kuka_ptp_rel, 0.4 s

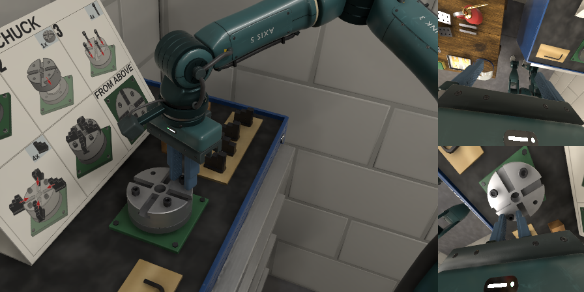R joints 112 40 -114 100 -75 78 163, 470 -184 76, 0 -1 -100, 95 -30 0, 22. L joints -32 138 50 92 130 -95 37, 435 259 285, 0 0 -100, 0 -100 0, 110. Torso joints 443. Base. Camera 245 276 552, 27 -73 -63, -92 -38 6

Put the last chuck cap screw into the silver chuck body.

R: PTP_REL {A1 0.84, A2 0.24, A3 0.63, A4 -0.14, A5 0.73, A6 1.19, A7 -0.95}
L: PTP_REL {A1 0.03, A2 -0.03, A3 -0.01, A4 0.06, A5 -0.01, A6 0.01, A7 0.03}
